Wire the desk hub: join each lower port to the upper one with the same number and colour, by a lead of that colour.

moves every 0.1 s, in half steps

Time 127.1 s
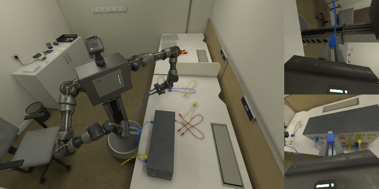C545 R475712369582556515510512401020e364693335 L496738489409537483460415533020e556653532

R482618555487528522500 L482522574500506500500
R493618543485530521500 L490514549
R504616529486532519500 L495506523500502500500
R515608515489526514500
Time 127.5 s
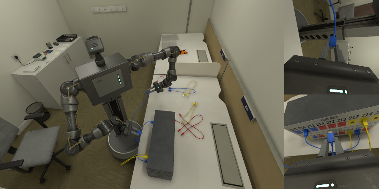C545 R473737379573568492487502401020e372706345 L493741500408537486461415534020e556652533

R522594505494518509500 L500500498
R524582495
R524574491
R527574489
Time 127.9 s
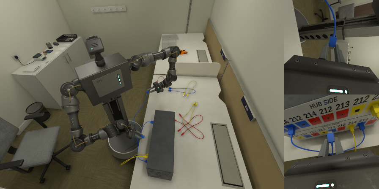C545 R478753379570570487482500402020e370717355 L493741500408537486461414534020e556653533

R529572488
R531572490
R531572490
R528568492
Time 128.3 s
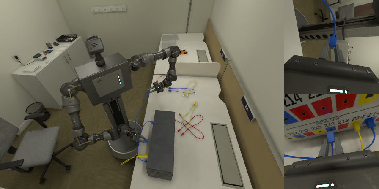C545 R483767378570570487482500402020e371721360 L493741500408537486461414534020e556653533

R522558492
R518542494
hold
hold
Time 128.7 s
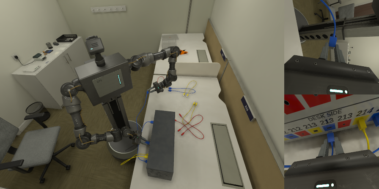C545 R486774377571570487482500402020e374722362 L493741500408537486461414534020e556653533

hold
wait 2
R502500498
R513500497
R524500495
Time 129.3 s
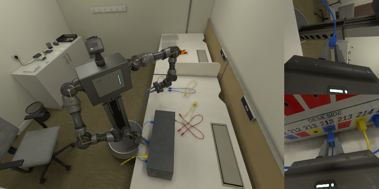C545 R487774376571570487482500402020e375722362 L493741500408537486461414534020e556653533

R530500494
R528500496
R524500495
R524500495
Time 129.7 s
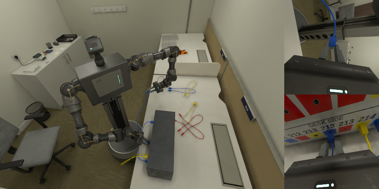C545 R490774376570570487482500402020e379722363 L493741500408537486460415534020e556653533

R524500495
hold
R524500495
R522500494
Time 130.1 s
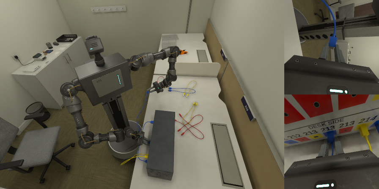C545 R491774376570570487482500402020e380722363 L493741500408537486461415534020e556653533

R522500494
R524500495
R526500495
hold
R526500493
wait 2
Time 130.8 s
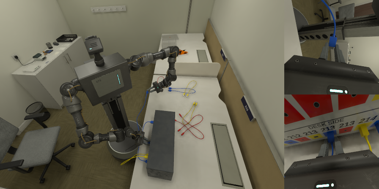C545 R491774376570570487482500402020e380722363 L492741500408537486460415534020e556653533

R502502498500500498514
R500500498
hold
hold
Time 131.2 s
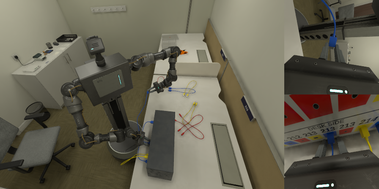C545 R492775375570570487482500402034e380722363 L494741499408536486461414534020e556653533

R494498501
hold
L500500498
hold
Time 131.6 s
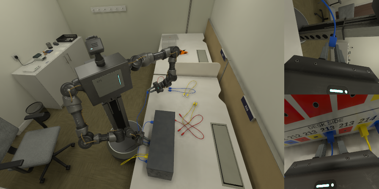C545 R491774375570570487482500402034e379722363 L493741499408537486461414534020e556653533

hold
hold
R500500502 L498500502
L500500502
